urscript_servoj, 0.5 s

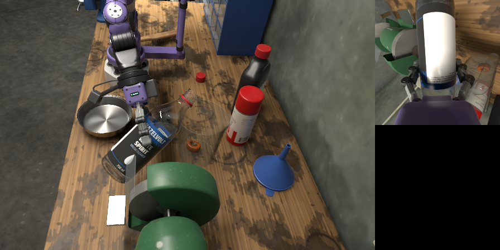R joints -1 9 120 -14 9 -78, 404 72 148, 65 25 -71, -76 14 -64, 69. Camera 801 68 621, -67 14 -73, 10 99 10
servoj([-0.0242, 0.1527, 2.0912, -0.2426, 0.1488, -1.3659])
rq_move(42)

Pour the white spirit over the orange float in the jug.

servoj([-0.1107, 0.1247, 2.1544, -0.0942, 0.0385, -1.3958])
rq_move(65)
